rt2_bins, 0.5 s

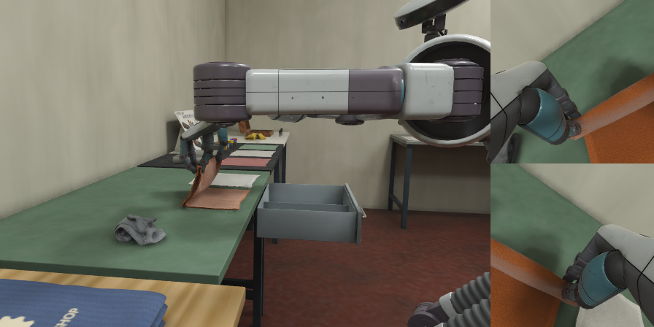R 883 -35 933, 2 0 -100, 93 37 1, 0, tips 23 43 154, 31 64 155, 6 62 153. L 803 162 931, 1 -1 -100, -93 -38 -1, 0, tips 21 -45 154, 29 -65 156, 6 -65 155. Base. Camera -15 1182 1149, 52 -84 -16, -85 -53 1

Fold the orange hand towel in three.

0 84 111 86 128 128 128 255 128 128 128 128 128 128 128 128 128 85 111 86 128 128 128 255 128 128 128 128 128 128 128 128 128 128 128 128
